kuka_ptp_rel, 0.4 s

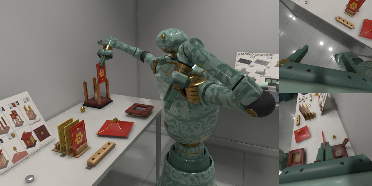R joints 104 92 -64 92 -87 100 -74, 475 -471 307, 47 54 -70, 76 -65 0, 3. L joints 89 105 -21 139 -106 127 -23, 306 374 329, 43 0 -90, -32 -93 -15, 110. Torso joints 214. Base. Camera 604 1119 649, -23 -91 -33, -97 26 -2

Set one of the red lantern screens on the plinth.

R: PTP_REL {A1 -1.00, A2 0.97, A3 -1.10, A4 0.82, A5 1.56, A6 -2.31, A7 -0.21}
R: GRIP(0.2)
L: PTP_REL {A1 -0.07, A2 -0.07, A3 0.13, A4 0.01, A5 -0.03, A6 0.08, A7 0.03}
